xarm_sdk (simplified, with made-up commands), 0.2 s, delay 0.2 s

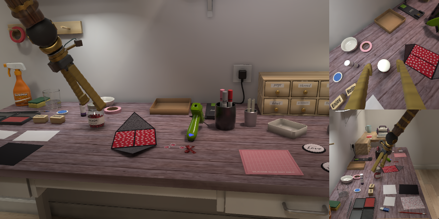R 726 451 104, 46 8 -88, 18 -98 0, 100. Camera 347 -629 422, 53 79 -31, 82 -57 -5
arm.set_servo_cartesian([726.1, 450.5, 103.8, 180.0, -28.1, 10.1])
arm.set_gripper_position(607)

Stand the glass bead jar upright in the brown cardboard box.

arm.set_servo_cartesian([734.6, 452.4, 55.6, 180.0, -28.1, 10.1])
arm.set_gripper_position(317)
